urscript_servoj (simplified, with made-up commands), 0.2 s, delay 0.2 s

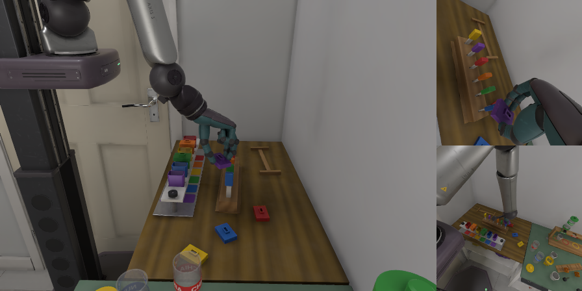R joints 42 53 3 110 -74 -30 1, 473 -212 170, 14 -21 -97, 84 54 0, 29, tips 15 25 124, 23 70 125, 6 68 125, -10 42 56, -22 42 51. Torso joints 946. Camera 438 -843 493, 4 91 -42, 100 -4 1
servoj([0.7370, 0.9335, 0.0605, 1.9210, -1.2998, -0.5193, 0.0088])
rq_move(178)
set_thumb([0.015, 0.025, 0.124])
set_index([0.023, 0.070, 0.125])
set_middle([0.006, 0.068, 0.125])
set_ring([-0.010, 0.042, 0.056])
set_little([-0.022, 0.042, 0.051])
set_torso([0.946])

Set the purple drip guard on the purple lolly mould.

servoj([0.7744, 0.9163, -0.0450, 1.9581, -1.9733, -0.7875, -0.0278])
rq_move(217)
set_thumb([0.017, 0.046, 0.118])
set_index([0.023, 0.059, 0.123])
set_middle([0.006, 0.058, 0.122])
set_ring([-0.011, 0.042, 0.056])
